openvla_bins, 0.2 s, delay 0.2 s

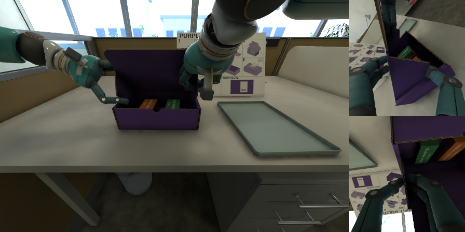R 57 -90 330, -6 15 99, -100 -7 -5, 1, tips 0 -13 145, 12 4 144, -12 6 146. L -133 -81 345, 90 37 21, -34 93 -16, 68, tips 0 39 145, 12 -47 147, -12 -45 147. Base. Head 0 32. Camera 223, 0 -85 -53

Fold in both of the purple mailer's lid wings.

128 128 128 128 128 128 70 128 121 128 128 140 129 128 137 128 128 128 128 128 128 128 157 128 128 128 128 128 128 128 127 128 128 128 128 128 128
